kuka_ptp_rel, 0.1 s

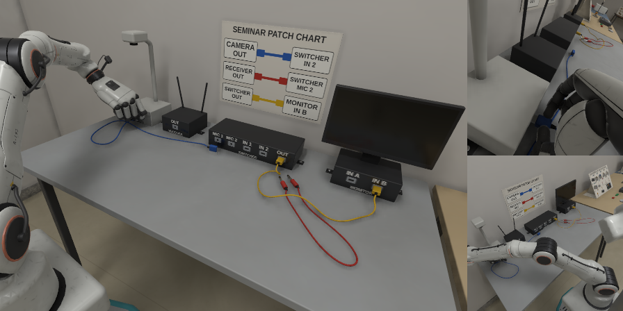R joints -46 46 58 -74 111 99, 647 376 20, 24 2 -97, 18 -98 2, 4, tips 24 49 154, 26 85 156, 9 64 90, -14 61 80, -31 59 73. Torso joints 271. Base. Camera 41 -487 467, 73 45 -51, 56 -83 6

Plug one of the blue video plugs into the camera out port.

PTP_REL {A1 0.06, A2 0.47, A3 -0.80, A4 -0.18, A5 0.31, A6 -0.41}
GRIP(0.0)
SET_middle({middle_x -0.5, middle_y 0.9, middle_z -1.0})
SET_ring({ring_x 0.5, ring_y -0.3, ring_z -0.9})
